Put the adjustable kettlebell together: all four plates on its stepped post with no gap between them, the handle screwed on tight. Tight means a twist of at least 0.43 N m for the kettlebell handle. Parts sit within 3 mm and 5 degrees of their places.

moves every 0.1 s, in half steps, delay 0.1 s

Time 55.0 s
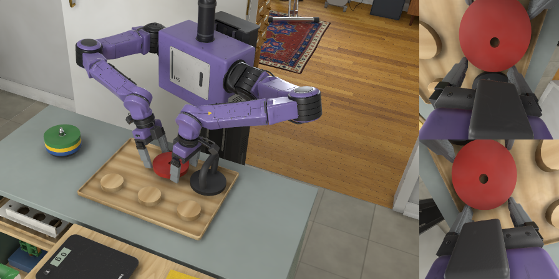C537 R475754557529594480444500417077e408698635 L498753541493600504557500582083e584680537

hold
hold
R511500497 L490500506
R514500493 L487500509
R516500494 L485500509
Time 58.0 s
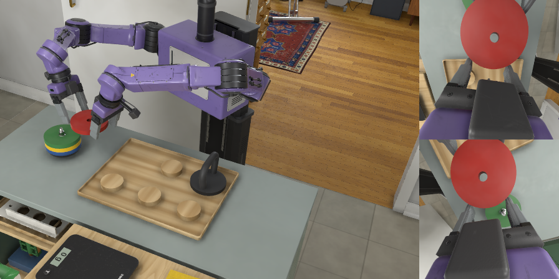C537 R404725575528594482443501418072e393691666 L429726558475595518556499583073e529663543

R390496527495498497500 L357494548511500520500e399552540
R414506521 L384504540510500517500
R445518513 L413514531509498515500
R479516503 L449514522507498512500
L473504516
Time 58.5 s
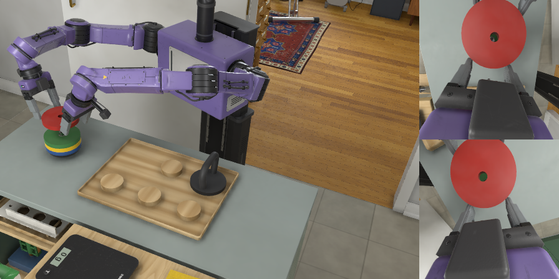C537 R381728581528594482443501418072e392693669 L406729564467592523557500582072e509672551

hold
hold
hold
hold
R520512493 L493510513
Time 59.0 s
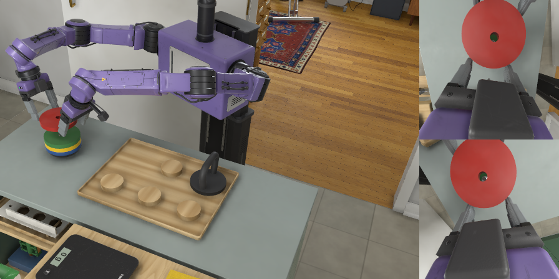C537 R380729581527594482443500418072e392694669 L405730564466591523557500582072e507674551

R524528496 L496526514
R524538496 L498536514
R522534495 L495534511
R520528493e498524499 L493528511
R519524492 L491524510
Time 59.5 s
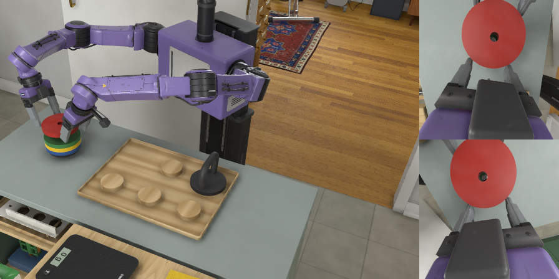C537 R381736582527594481442501418072e391696671 L405737565466591523557500582072e508675550

R519522492 L493520511
R519522492 L491520510
R518520494 L491520510
R518520494 L493518511
L493510511
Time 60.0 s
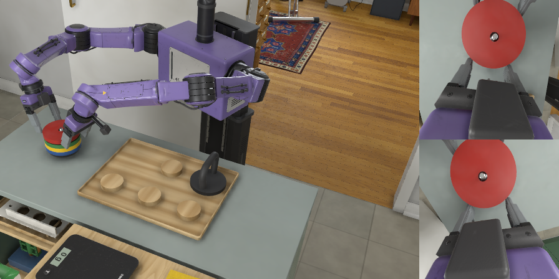C537 R381742582527594481442500418072e391700671 L405743565466591523557500582072e507678550

R519504492
hold
hold
R511502497497496495522 L497500505503500503522
R506498500 L501498502
R499482504 L505482497
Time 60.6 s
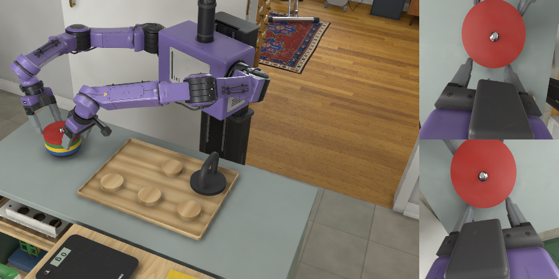C537 R382743581529594480443500418081e391700672 L405743565465590524556500583083e507679549

R495454503 L505454495
R500420500500498500500 L505418497
R509398496499496502497e505460487 L512398493
R533408486496486509500 L545406468500498500500e551456480
R560434474490476514495 L584432441e586464456
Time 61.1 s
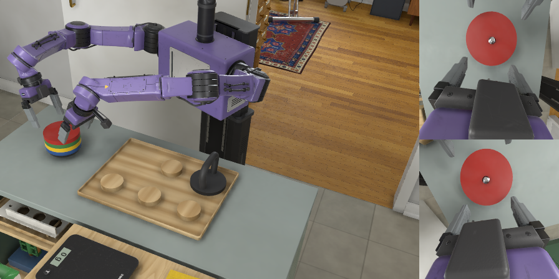C537 R382733581530593480444500417092e391696671 L406733565464590525556500583093e510674549

R584466462487466519500 L616462419500496500500e617474441
R596480455484462521496 L632480406e629484443
R601490452480460520500 L636488405500496500500e633494448
R603494452479460517496 L636492405e633504458
R605494453478458515500 L636494407501496498500e628510467
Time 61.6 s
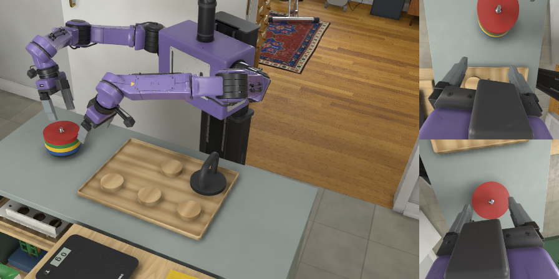C537 R398724574522595477465486407083e392694667 L428723549462590524554501584093e532669539

R607494454478458515497 L636494405e626518477
R612494453476458512500 L636492405501496498500e622524484
R613494453474458512496 L637494403501496498500e618530491
R615494454473456509500 L636492405501496498500e612532498
R617494454471456507496 L636494405e602536504
